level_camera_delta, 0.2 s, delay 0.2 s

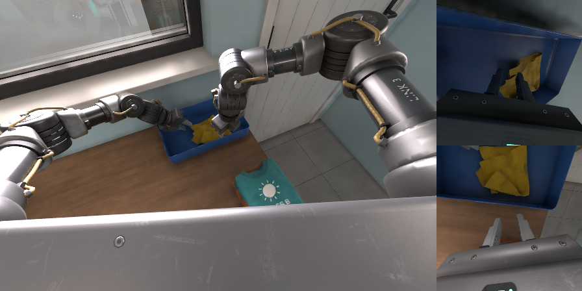R 26 569 375, -5 99 13, 72 -5 69, 34. L -148 676 473, 50 82 28, 81 -56 17, 29. Base. Camera 725, 0 88 48, 100 0 0

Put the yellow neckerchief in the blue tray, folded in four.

R500500500 L513515506500500500500 B500500500
